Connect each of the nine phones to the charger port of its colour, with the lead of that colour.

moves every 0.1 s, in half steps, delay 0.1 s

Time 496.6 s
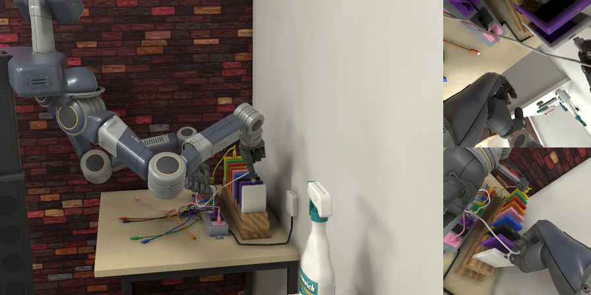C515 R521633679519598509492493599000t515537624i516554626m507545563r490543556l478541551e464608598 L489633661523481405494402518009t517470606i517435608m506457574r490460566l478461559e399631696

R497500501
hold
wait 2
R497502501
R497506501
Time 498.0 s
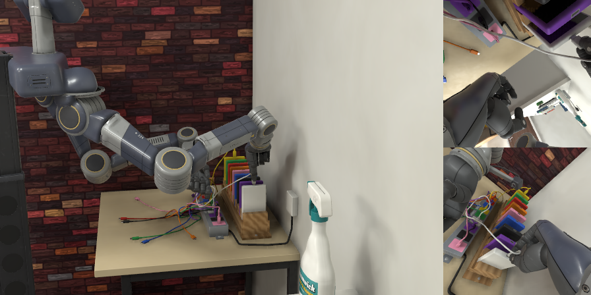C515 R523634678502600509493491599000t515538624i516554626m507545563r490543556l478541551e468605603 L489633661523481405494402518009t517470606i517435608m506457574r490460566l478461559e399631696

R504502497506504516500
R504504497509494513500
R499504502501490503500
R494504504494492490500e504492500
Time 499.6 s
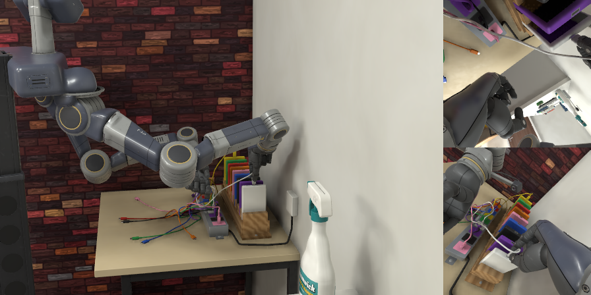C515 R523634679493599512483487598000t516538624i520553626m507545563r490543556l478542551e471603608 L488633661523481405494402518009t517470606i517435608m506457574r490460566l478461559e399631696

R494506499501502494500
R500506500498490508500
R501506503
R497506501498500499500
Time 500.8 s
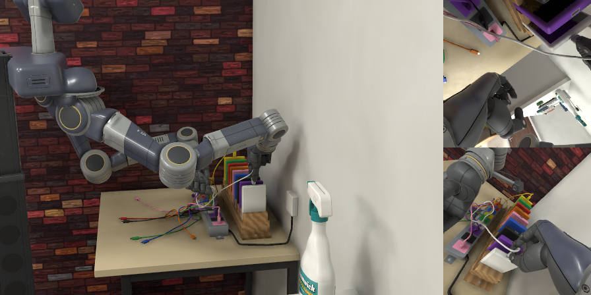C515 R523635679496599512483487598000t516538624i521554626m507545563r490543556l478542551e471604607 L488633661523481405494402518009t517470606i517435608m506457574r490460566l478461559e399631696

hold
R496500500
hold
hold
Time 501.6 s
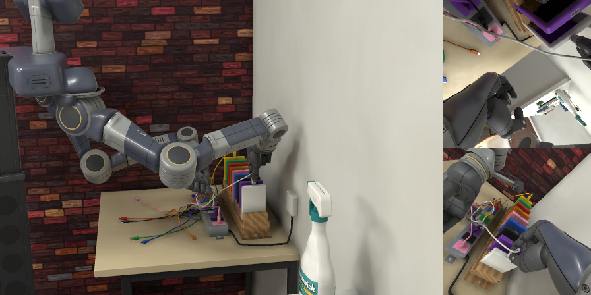C515 R523634679496599512483487598000t515538624i519554626m507545563r490543556l478542551e470604607 L488633661523481405494402518009t517470606i517435608m506457574r490460566l478461559e399631696

Rt502505499i500492498m500500501r500500501l501499501
Rt502505499i500493498m500499502r500500502l501499502
Rt501504499i500494498m500499503r500499503l501499503
Ri500495498m500499504r500499503
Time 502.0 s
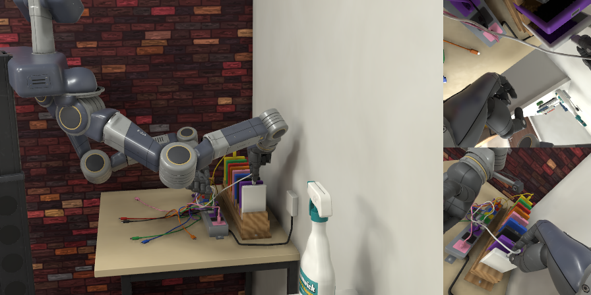C515 R523634679496599512483487598000t515537625i517554626m507544564r490542557l478541552e470604607 L488633661523481405494402518009t517470606i517435608m506457574r490460566l478461559e399631696

Rt500504499r500499503l500499502
R497500501501500498500t500503499i501496499m500500503l500499502
R497500501501498494500m500500502r500499502e499496493
R496500503499498488500m500500502l501500502
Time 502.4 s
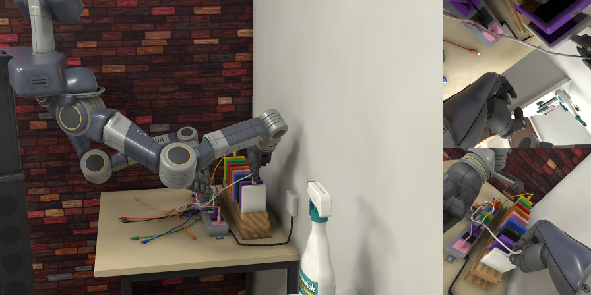C515 R523634679497599512483487598000t514537624i516554626m507544568r490541561l478540555e470604607 L489633661523481405494402518009t517470606i517435608m506457574r490460566l478461559e399631696

R495500502500498487500t500503499r500500502
R495502502500498487500m500500501
Rm500500501
hold
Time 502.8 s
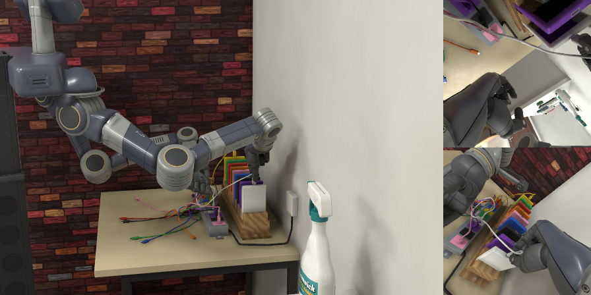C515 R523635679505599512480489597000t514536624i517554626m507544570r490541563l479540556e469605605 L488633661523481405494402518009t517470606i517435608m506457574r490460566l478461559e399631696

hold
Rt501508498i501492497
R497500501501500498500t501514495i502486494m500500499r500500499l500500499
Rt502520493i503480491m500500497r500500497l500500498
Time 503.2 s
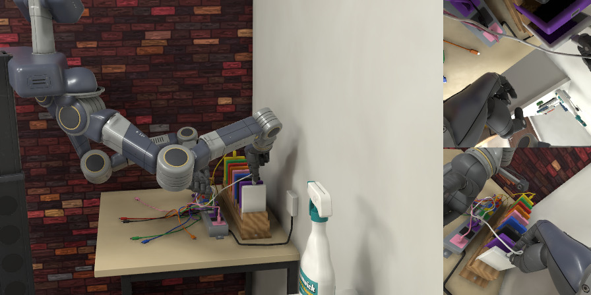C515 R523635679506599512480489597000t514537624i517554626m507544570r490541563l479540556e469605604 L489633661523481405494402518009t517470606i517435608m506457574r490460566l478461559e399631696

R497502501
R497502501m500500497r500500497l500501498
R497504501m500500497r500501497l500501498
R497506501m500500497l500501498
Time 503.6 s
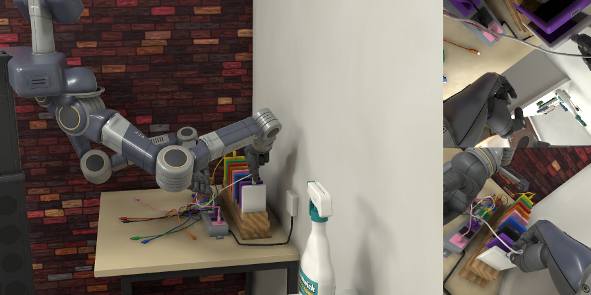C515 R523635679506599512480489597000t514538624i518553626m507544567r490541559l478541554e469605604 L488633661523481405494402518009t517470606i517435608m506457574r490460566l478461559e399631696

R497508501
Rm500501498r499501498l500501498
hold
hold
R497504501t500509497i500490496
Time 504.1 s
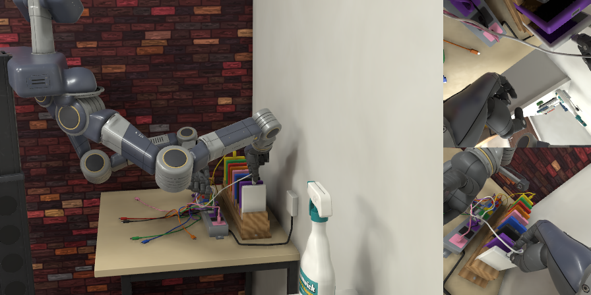C515 R523635679507599513480489597000t514538624i518553626m507545564r490543556l478542551e469605604 L488633661523481405494402518009t517470606i517435608m506457574r490460566l478461559e400631696

R497500501497500501500t499500500i500499500m500499501r501500501l500499501
R497500501495502502500t500498500i500501500
R497498501495502502500t500497500i501502500
Rt500496500i500503500
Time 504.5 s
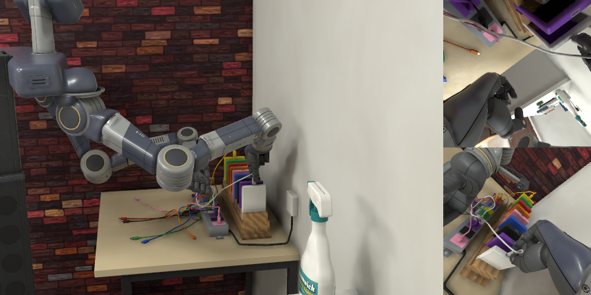C515 R523635679506599510481491598000t514536624i518555626m507544564r490543557l478541552e469605604 L489633661523481405494402518009t517470606i517435608m506457574r490460566l478461559e400631696

R497496501498500499500t500494500i499507499m500500502r500499502l501500501
Rt501496500i498506499m500500506r500498504l501498503
Rt501499500m500500506r499499504l500499503
Rt501499500i498502500m500500506l501498503
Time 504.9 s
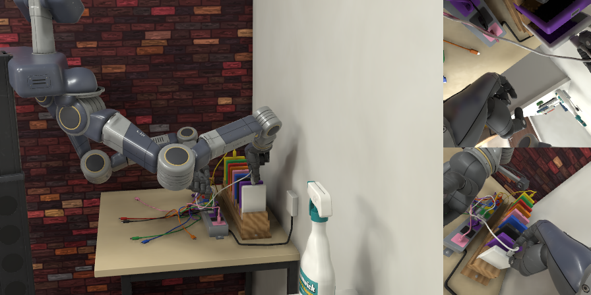C515 R523635679506599509481492598006t514531624i517561625m507544568r491541560l478540554e469604605 L489633661523481405494402518009t517470606i517435608m506457574r490460566l478461559e399631696

R495500502500500496500i499501500m500500502r500500502l501498503
R490500502502500487500i499501500m500500502r500500502l501499503
R488498501503502484500m500500502r500500502
R488498501503502484500r500500502
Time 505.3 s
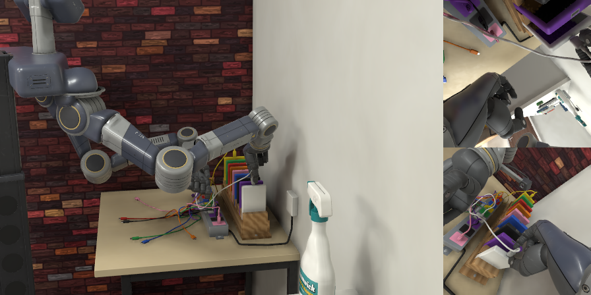C515 R523635679511599510481493598007t515531624i516563625m507544572r490541563l479538558e468605603 L489633661523481405494402518009t517470606i517435608m506457574r490460566l478461559e399631696

R491498500503500488500r500500502l500500501
Rl500500501
Rr500500502
Rr500499501
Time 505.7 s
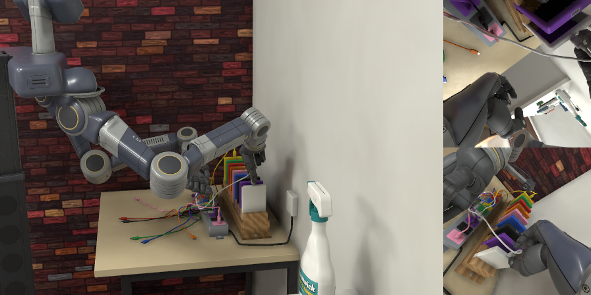C515 R522635679518598512481492598008t515531624i515563625m507544574r490541565l479538559e465608601 L488633661523481405494402518009t517470606i517435608m506457574r490460566l478461559e399631696

Rt500501500i500499500
Rt500504500i500495500
R496498500
Rt500504500i500495500
Rt500504500i501495500m500500501
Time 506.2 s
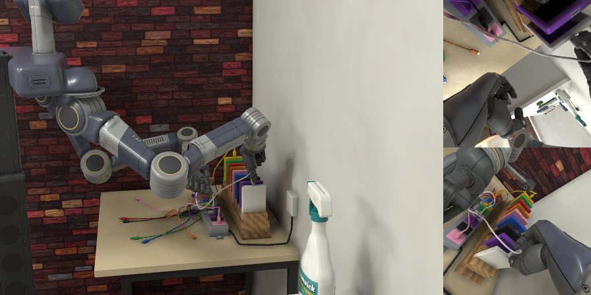C515 R522635679518598512481492598003t515533624i516560626m507544574r490540566l479539559e465608601 L489633661523481405494402518009t517470606i517435608m506457574r490460566l478461559e399631696

Ri501495500
Rt500504500i501495500
Rt500501500i500497500
Rt501507498i501492497m500500499r500500499
